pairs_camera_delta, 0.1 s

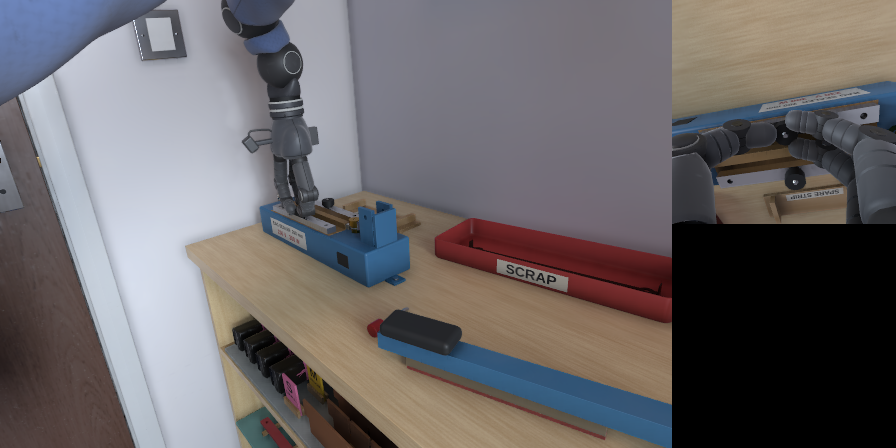R -66 -21 830, 10 93 34, -37 -28 89, 9, tips 0 -19 158, 15 11 160, -15 16 160. Camera 339, -10 -93 -35

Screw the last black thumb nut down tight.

position x=+0 y=-1 z=+1 rotation rx=+1.6 ry=+12.0 rz=+5.1 grip=-9 thumb thumb_x=+0 thumb_y=+18 thumb_z=-11 index index_x=+0 index_y=-12 index_z=-9 middle middle_x=+0 middle_y=-20 middle_z=-11
